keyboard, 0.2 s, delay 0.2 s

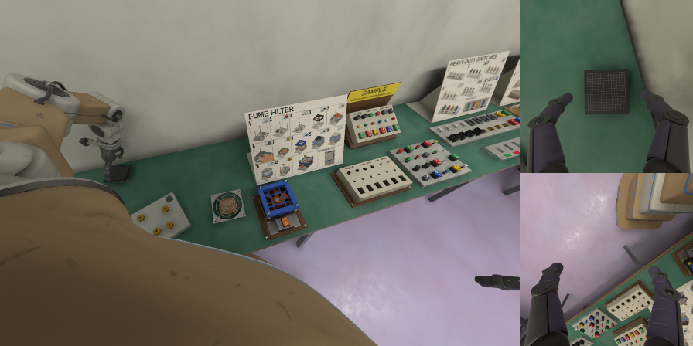R 442 337 -18, 0 100 0, -88 0 47, 126, tips 0 -74 146, 0 74 147. L -610 583 436, -47 88 -6, -10 1 99, 104, tips 0 61 146, 0 -60 146. Base. Head 28 55. Camera 650, 0 82 57, 100 0 0

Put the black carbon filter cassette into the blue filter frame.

L> d1 f13 x9 thumb 0 -6 0 index 0 7 0
